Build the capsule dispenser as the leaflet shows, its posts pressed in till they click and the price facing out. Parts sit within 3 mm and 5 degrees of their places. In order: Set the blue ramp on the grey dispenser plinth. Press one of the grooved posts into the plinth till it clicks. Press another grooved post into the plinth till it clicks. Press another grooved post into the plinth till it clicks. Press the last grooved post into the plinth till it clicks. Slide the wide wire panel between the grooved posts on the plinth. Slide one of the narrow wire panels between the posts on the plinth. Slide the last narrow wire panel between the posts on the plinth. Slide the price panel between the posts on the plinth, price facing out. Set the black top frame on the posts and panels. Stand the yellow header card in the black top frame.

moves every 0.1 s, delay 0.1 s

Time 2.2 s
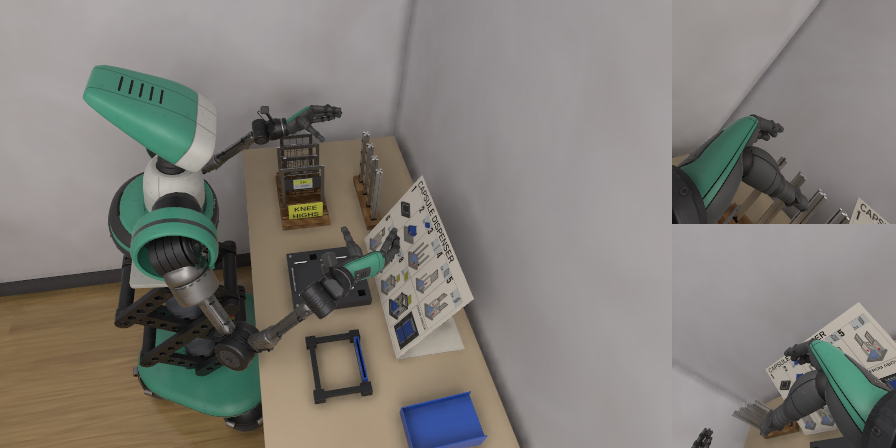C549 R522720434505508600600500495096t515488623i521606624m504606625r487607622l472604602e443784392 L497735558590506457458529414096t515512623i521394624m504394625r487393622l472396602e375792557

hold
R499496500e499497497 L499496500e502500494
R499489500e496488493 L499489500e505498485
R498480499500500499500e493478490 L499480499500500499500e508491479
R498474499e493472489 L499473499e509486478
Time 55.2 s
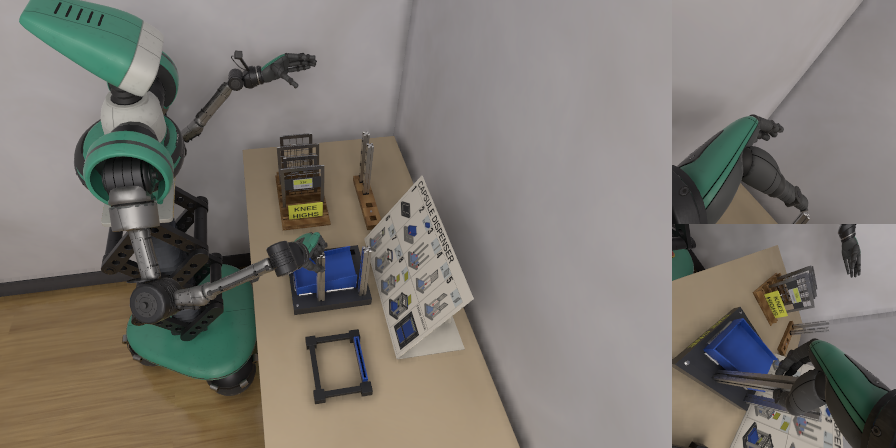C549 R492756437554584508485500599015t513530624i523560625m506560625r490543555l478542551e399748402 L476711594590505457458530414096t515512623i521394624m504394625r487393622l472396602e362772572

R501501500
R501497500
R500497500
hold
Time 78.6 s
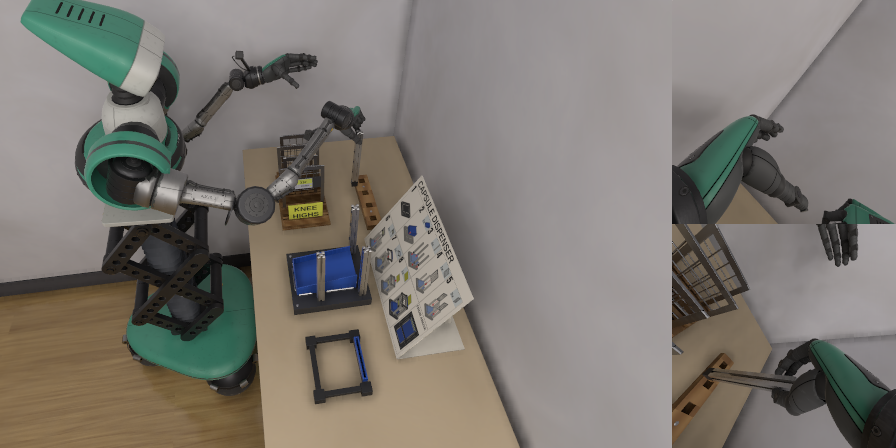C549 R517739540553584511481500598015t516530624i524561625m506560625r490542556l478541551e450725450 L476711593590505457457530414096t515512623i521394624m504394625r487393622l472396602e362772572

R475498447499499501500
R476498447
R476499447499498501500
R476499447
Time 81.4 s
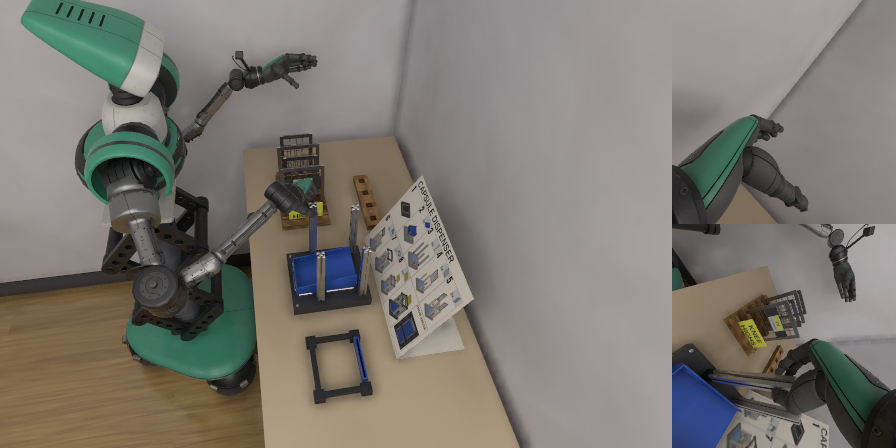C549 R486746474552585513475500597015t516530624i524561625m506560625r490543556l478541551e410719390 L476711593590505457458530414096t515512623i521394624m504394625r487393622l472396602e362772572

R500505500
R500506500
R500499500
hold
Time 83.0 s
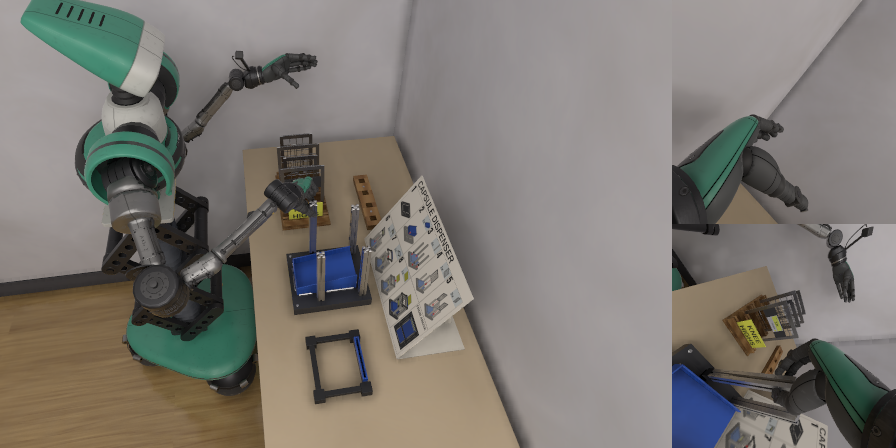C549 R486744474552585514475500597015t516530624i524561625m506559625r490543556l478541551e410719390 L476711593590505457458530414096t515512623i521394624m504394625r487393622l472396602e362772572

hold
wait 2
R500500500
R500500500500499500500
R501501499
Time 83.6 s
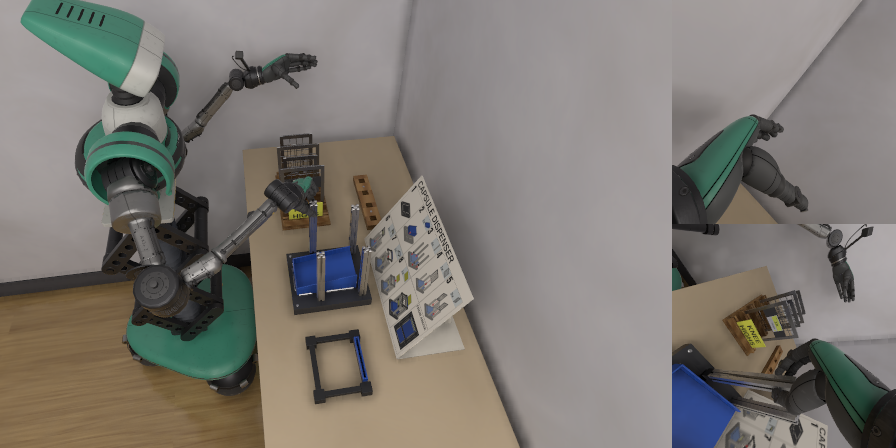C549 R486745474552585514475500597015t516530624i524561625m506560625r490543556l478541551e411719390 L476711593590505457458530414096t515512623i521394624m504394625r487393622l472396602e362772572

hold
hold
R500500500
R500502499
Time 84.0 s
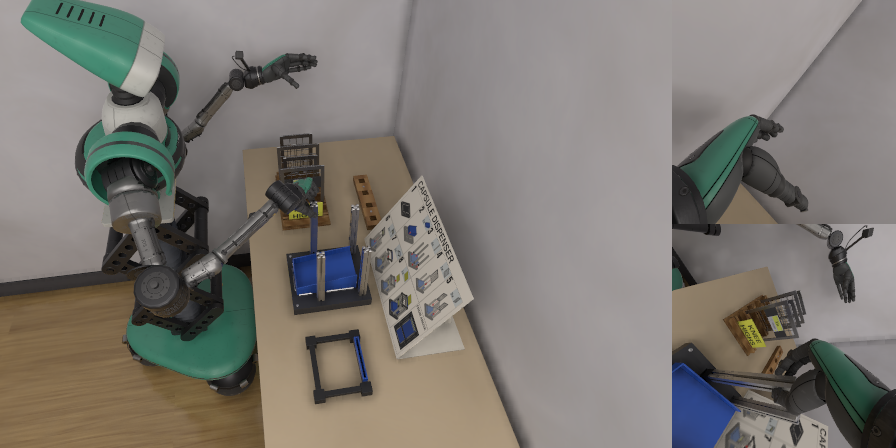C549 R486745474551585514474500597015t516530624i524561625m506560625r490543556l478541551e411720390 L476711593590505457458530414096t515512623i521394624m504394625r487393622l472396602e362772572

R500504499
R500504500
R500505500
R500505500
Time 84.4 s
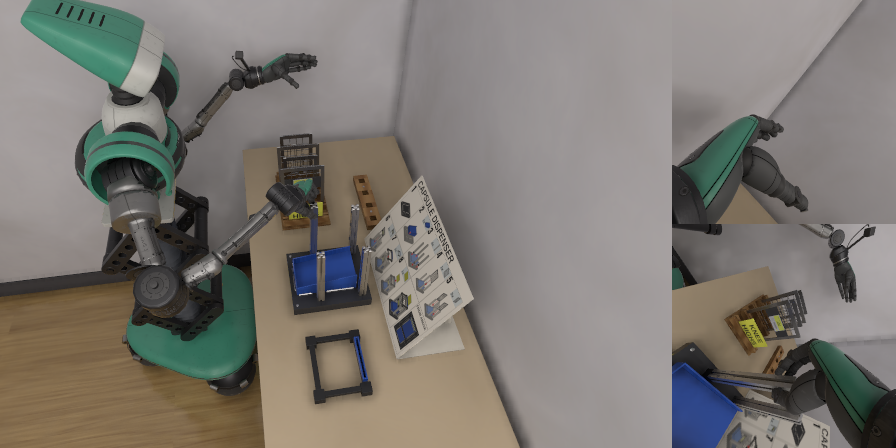C549 R486747474551585514474500597015t516530624i524561625m506560625r490543556l478541551e410720390 L476711593590505457458530414096t515512623i521394624m504394625r487393622l472396602e362772572

R500505500
R500504500
hold
hold
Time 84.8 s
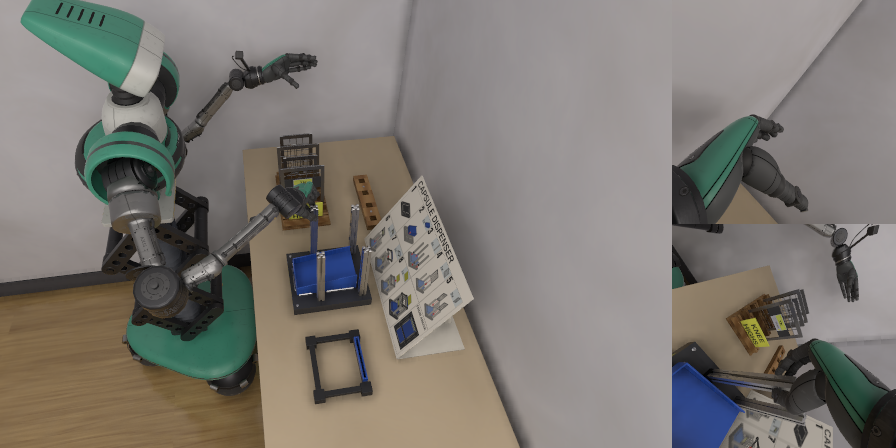C549 R487749474551585514474500597015t516530624i524561625m506560625r490543556l478541551e410720390 L476711593590505457458530414096t515512623i521394624m504394625r487393622l472396602e362772572

hold
R498501500500501499500
R497503500500502498500
R496505500500503498500
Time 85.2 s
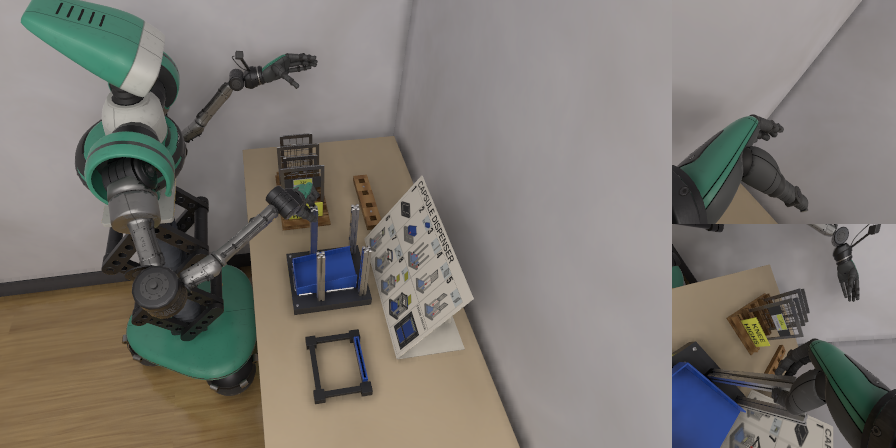C549 R486750474553584513475500597015t516530624i524561625m506560625r490543556l478541551e409719389 L476711593590505457458530414096t515512623i521394624m504394625r487393622l472396602e362772572

R497507500500503499500
R498510500500502499500
R499512500
R500513500
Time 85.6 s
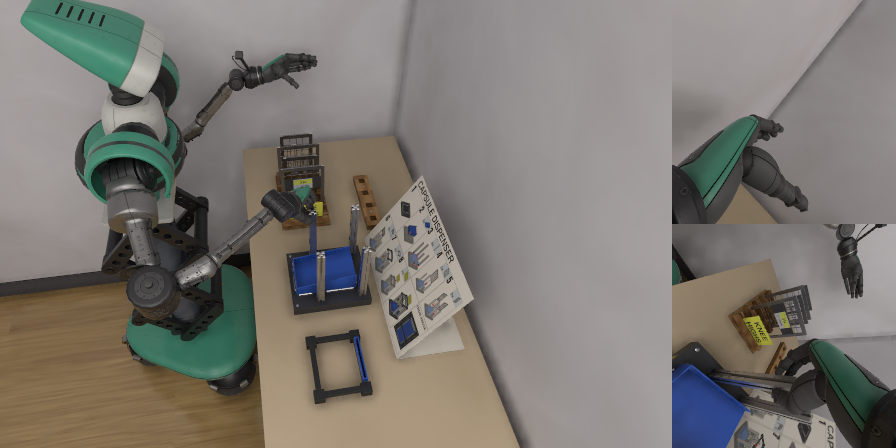C549 R485753474555583512478500598015t515530624i524560625m506559625r490543556l478541551e407718388 L476711593590505457458530414096t515512623i521394624m504394625r487393622l472396602e362772572

R500516499
R500515499500500501500
R500513499t504512497m500495498
R500512500
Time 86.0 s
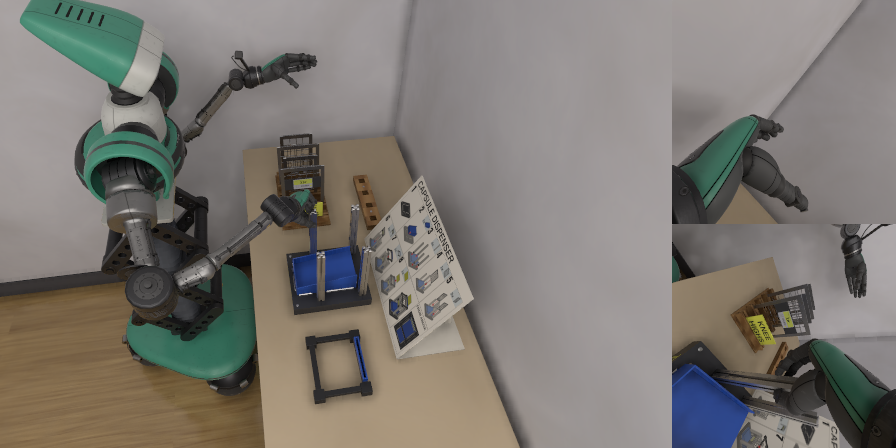C549 R485756474555583512478500598015t513530624i524560625m506560625r490543556l478541551e406719388 L476711593590505457458530414096t515512623i521394624m504394625r487393622l472396602e362772572

R500513500
hold
R501513499
hold
hold
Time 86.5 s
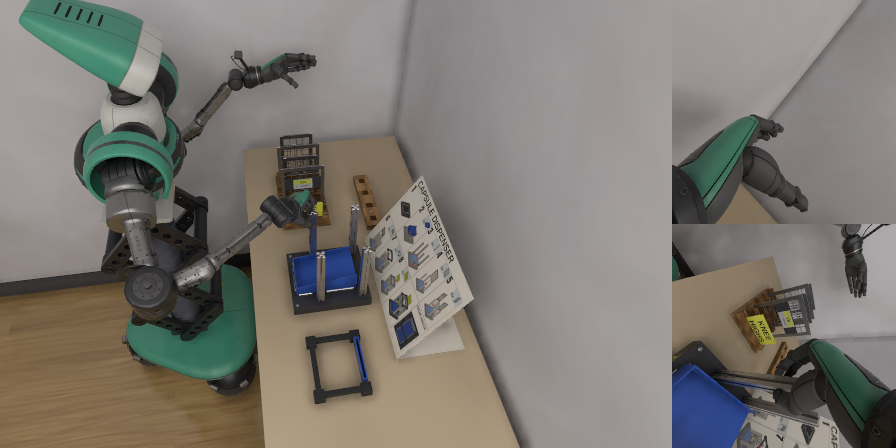C549 R485756474556582512478500598015t513529624i524560625m506559625r490544555l478541551e406719388 L476711594590505457458530414096t515512623i521394624m504394625r487393622l472396602e362772572

R501508499
R501503499
R501499499
R500496499
R500496500
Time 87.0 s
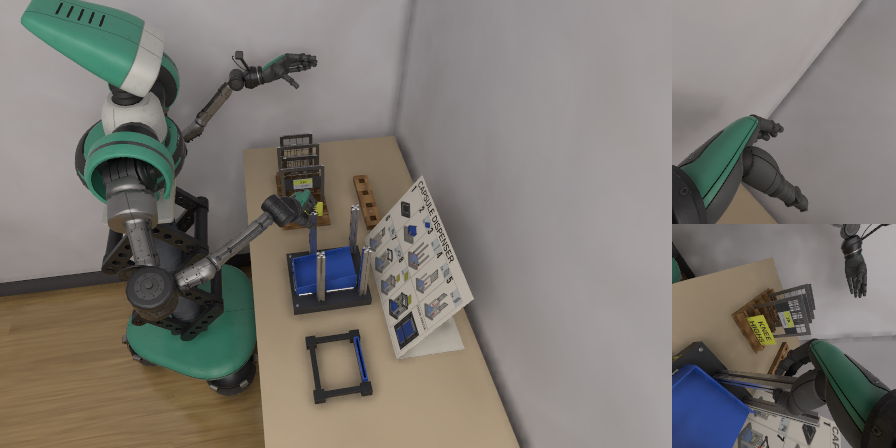C549 R485756474554583512478500598015t514530624i524560625m506560625r490543556l478541551e407719388 L476712593590505457458530414096t515512623i521394624m504394625r487393622l472396602e362773572

Rt502512497m500494497
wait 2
R500499500t500509498i499495499m499495498
Rt500503499i500498499m500498499
R499498500t500499500i500501500m500501500
R499497500t500499500m500501500
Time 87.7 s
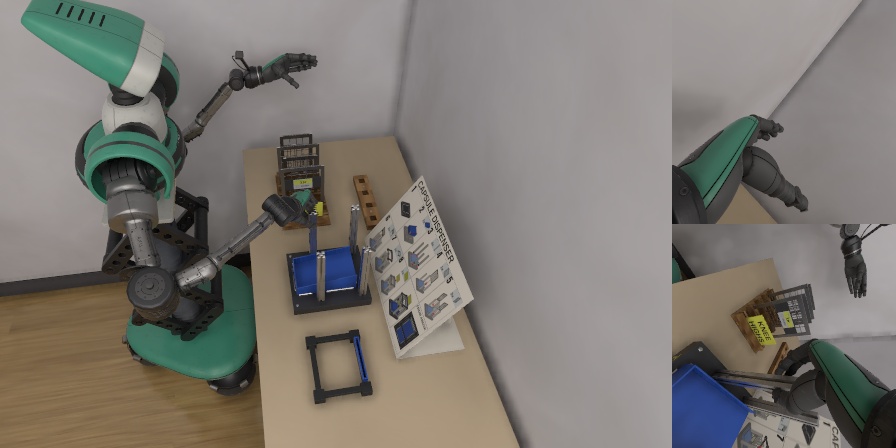C549 R485756474554583512478500598017t515529624i524561625m507560625r490543556l478541551e407719388 L476711593590505457458530414096t515512623i521394624m504394625r487393622l472396602e362772572

R500496500t500498500i500502500m500502500
R500494500t500498500i500503500m500502500
R499491500t500495500i500507500m500507500r500499501l500499501
R499487500t500497500m500507500r500499502l501498503
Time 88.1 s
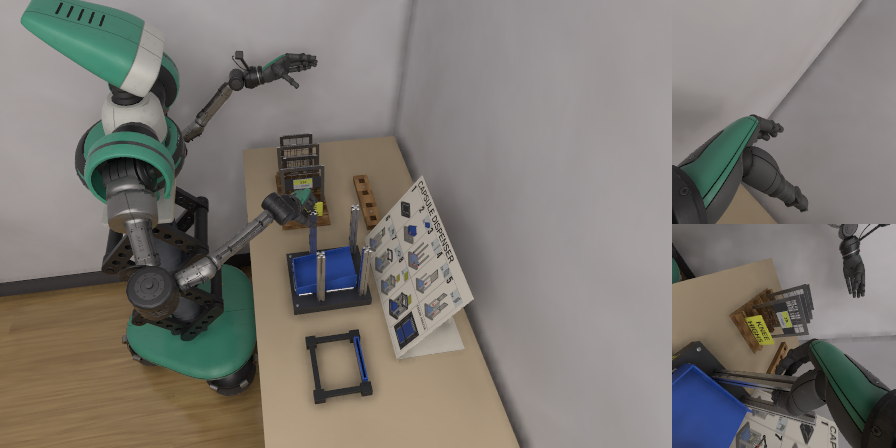C549 R485754474554583512478500598022t515527625i524564625m507563625r490543556l478541551e407718388 L476711593590505457458530414096t515512623i521394624m504394625r487393622l472396602e362772572

R500482499r500498506l501498505
R500478500r500499504
R499477500r500499506
R500478500r500499505l500501503
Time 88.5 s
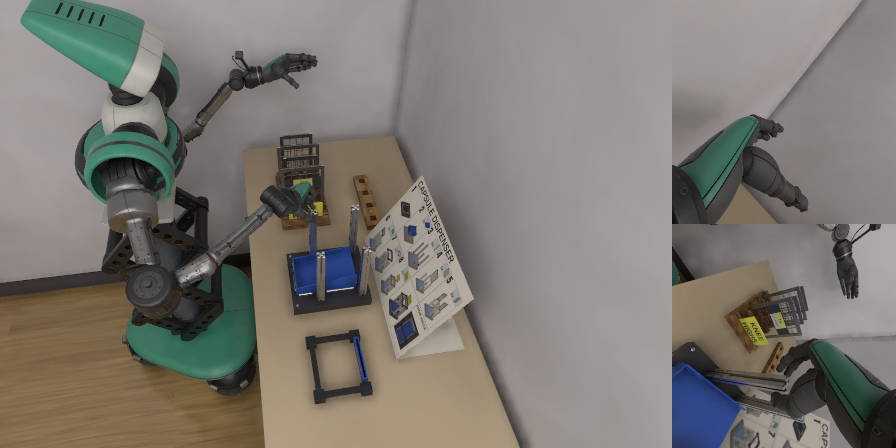C549 R485746474554583512478500598030t514524624i524569625m507569625r490541561l479539556e408717388 L476711593590505457458530414096t515512623i521394624m504394625r487393622l472396602e362772572

R500483500
R500488500l500500502
Rr500500501l500500501
R500498500
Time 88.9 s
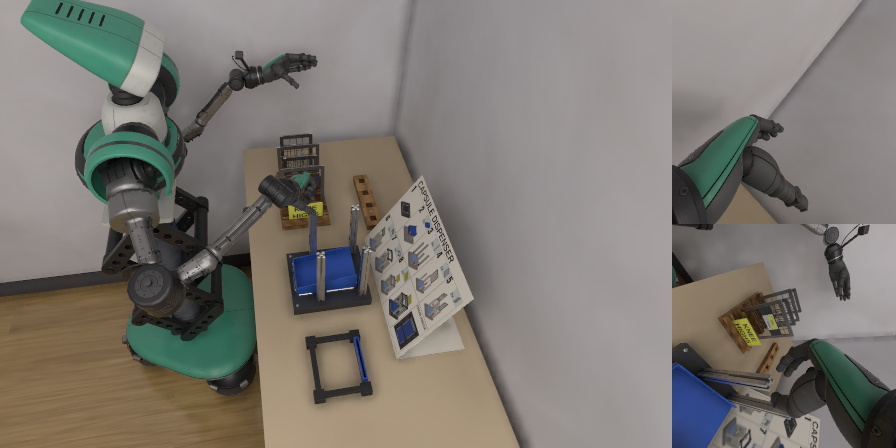C549 R485739474554583512478500598030t514524624i524569625m507569625r490540565l479540558e409717388 L476711593590505457458530414096t515512623i521394624m504394625r487393622l472396602e362772572

Rl500500501
hold
L501498501
L505492504499499499500e508499507
L510484509499498498500e515497516
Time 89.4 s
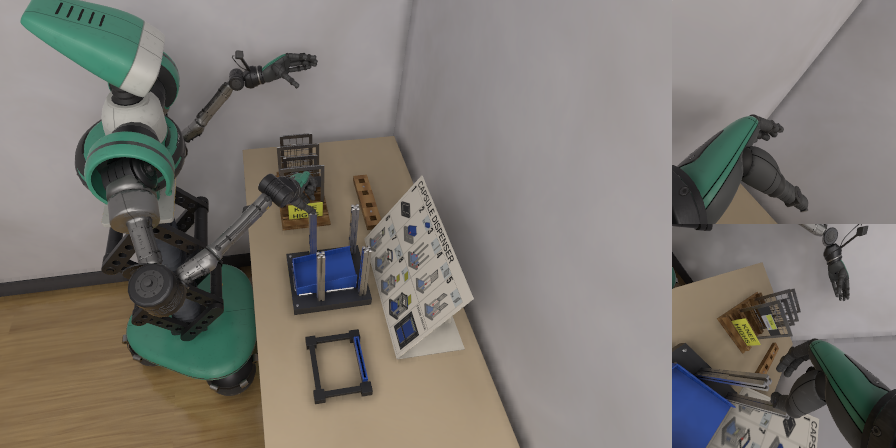C549 R485739474554583512478500598030t514524624i524569625m507569625r490540566l478539559e409717389 L477710594590505457458529414096t515512623i521394624m504394625r487393622l472396602e363772573

L515475514498497497500e523494526
L517469517498496496500e527490531
L514471515498496496500e526491523
L510478510498497497500e521494510
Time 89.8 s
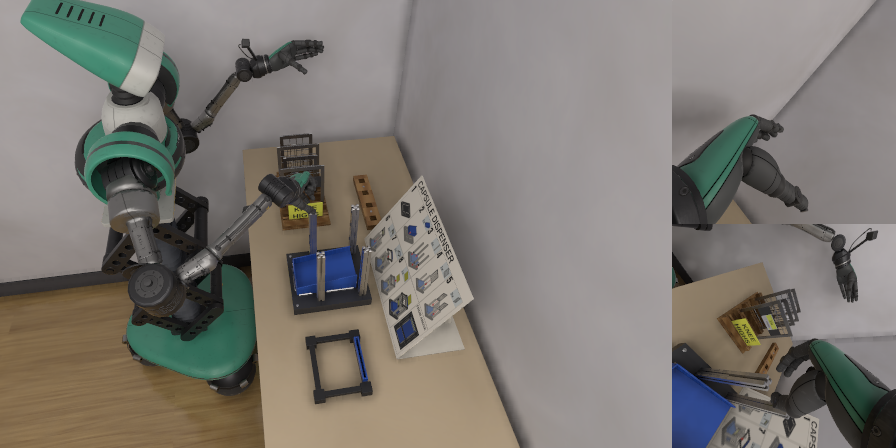C549 R485739474554583512478500598030t514524624i524569625m507569625r490540566l478539559e409717389 L483699600592499462464529412096t515512623i521394624m504394625r487393622l472396602e373769584

L505489505
hold
L499499500
hold
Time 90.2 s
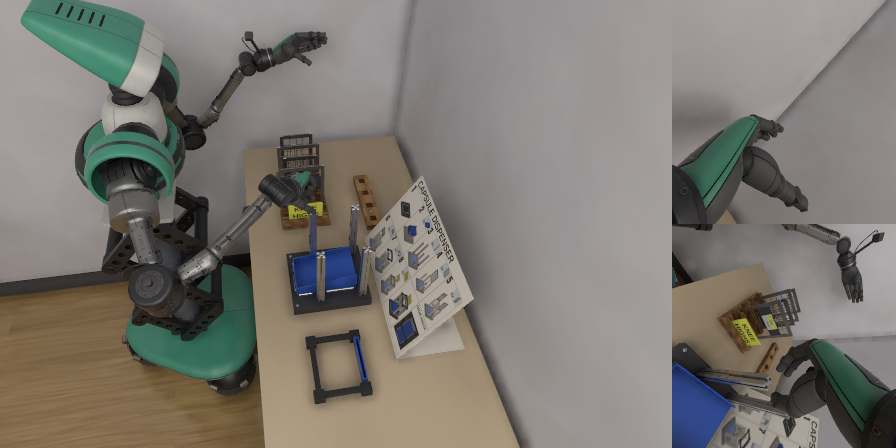C549 R485739474554583512478500598030t514524624i524569625m507569625r490540566l478539559e409717389 L485696602593497463465528411096t515512623i521394624m504394625r487393622l472396602e376768585

hold
hold
R498499511t501506500i499495500m500495500
R496499523501500501500
R493498539501500502500t500503500i500498500m500498500
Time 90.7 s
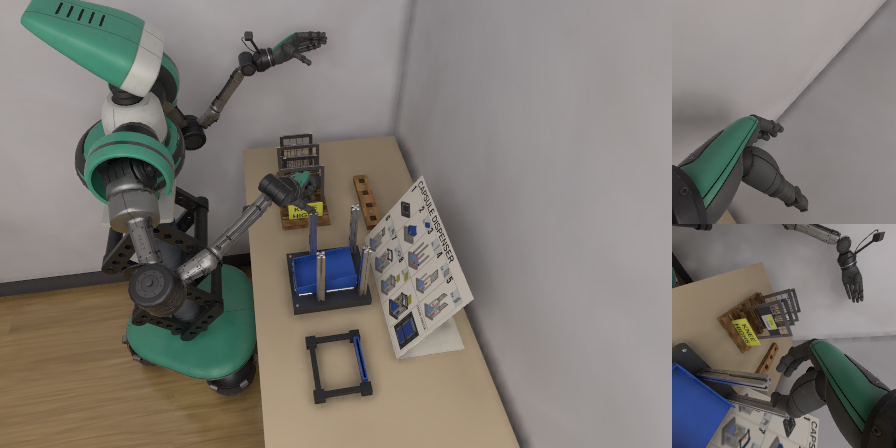C549 R485739477554583512478500598025t515527625i524566626m507567626r490540566l478539559e412720391 L485696601593497463465529411096t515512623i521394624m504394625r487393622l472396602e376768584

R491498549501500503500t500505499i500497499m500498499r500500499
R490497555502500503500t500501500i500499500m500498500r499500500
R491497556502500502500t500503499i500498499m500498499
R490497556502499502500t501507498i500496499m499496499r500500498l501500498
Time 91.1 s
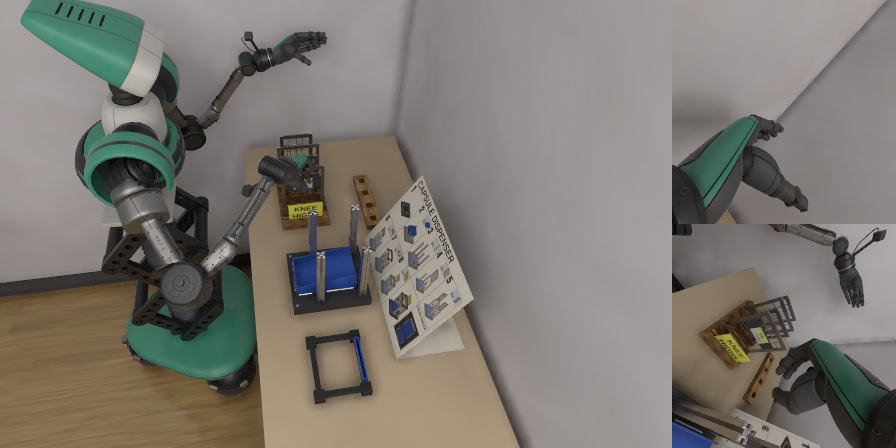C549 R481739497551585514478497598018t515531624i524564625m507564625r490540566l478540559e426730404 L485696602593497463465528411096t515512623i521394624m504394625r487393622l472396602e376768584

R490497556502499503500t500499500i500500501m499500500r501500500l501500500
R490498555502500503500i500501501m500501501
R490498556502500503500r500500501
R490498556502500502500
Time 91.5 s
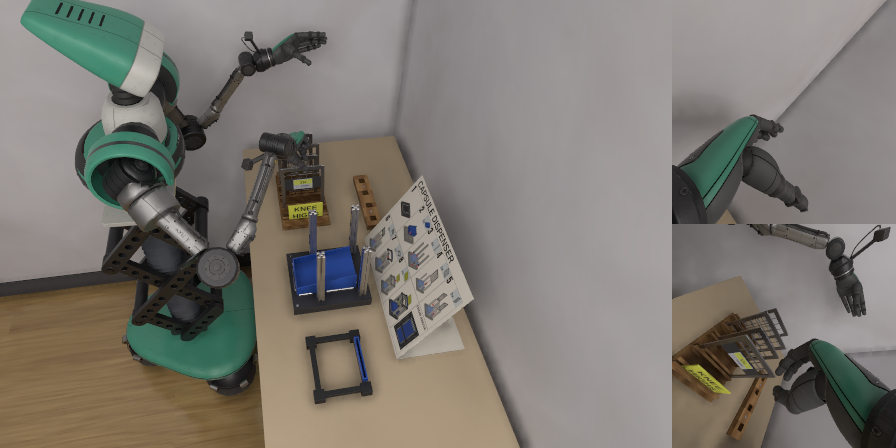C549 R477738520547587516478495597017t515531624i524563626m506563625r491540566l479539559e438734423 L485696602593497463465529411096t515512623i521394624m504394625r487393622l472396602e376768584

R490497556502499502500
R490497555502499502500
R490499552502500503500
R492508542502500502500
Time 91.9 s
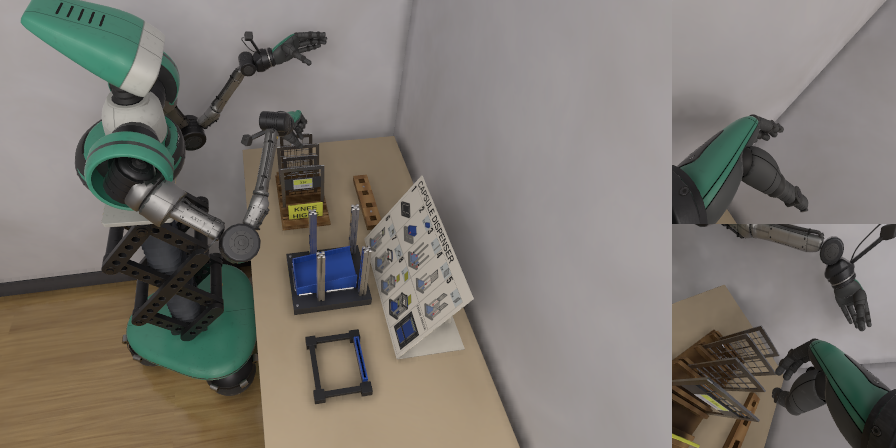C549 R473737543544588517477492597018t515530624i524563625m506563625r490540566l479539559e445735442 L485696602593497463465529411096t515512623i521394624m504394625r487393622l472396602e376768584

R495518530502500501500
R498524515
R500522504
R500514499
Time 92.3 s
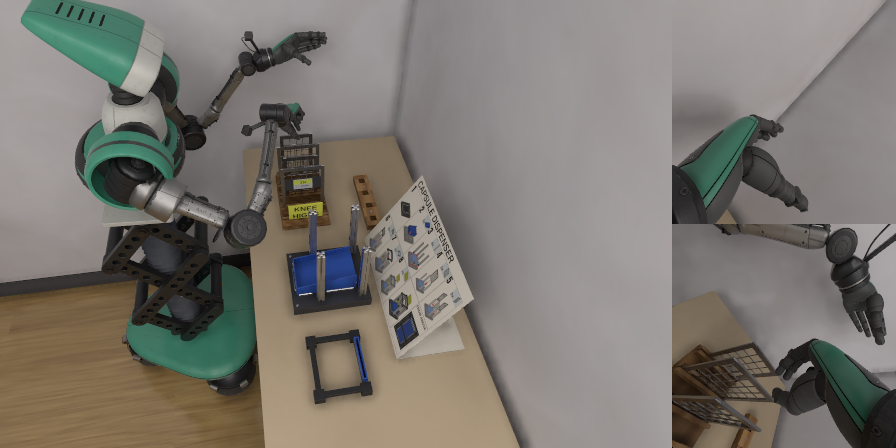C549 R471744554542589519477490597018t515530624i524563625m506563625r490540566l479539559e444738448 L485696602593497463465528411096t515512623i521394624m504394625r487393622l472396602e376768584

hold
R500500500
hold
R500501500
R500509500
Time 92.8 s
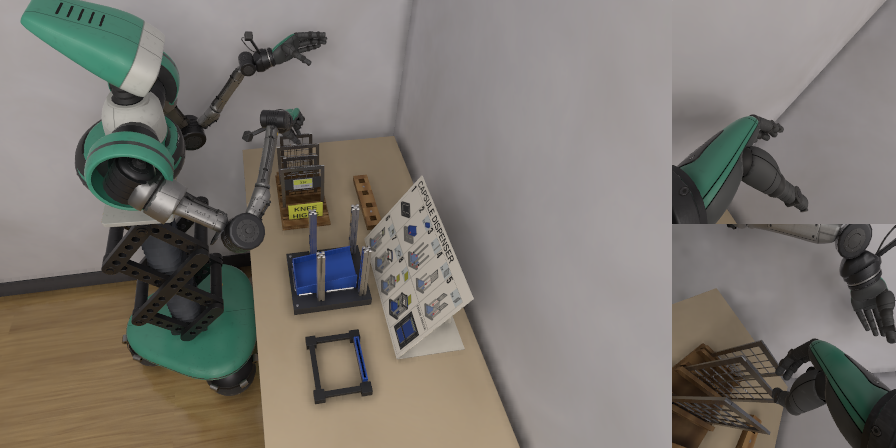C549 R471747554543588519477490597018t515530624i524563625m506563625r490540566l479539559e443739447 L485696602593497463465529411096t515512623i521394624m504394625r487393622l472396602e376768584

R500517501499499500500t500502500i500497500m500497500
R500521501t500504500i500495500m500495500
R499518501i500495500m500495500
R499511500t500504500i500494500m500495500
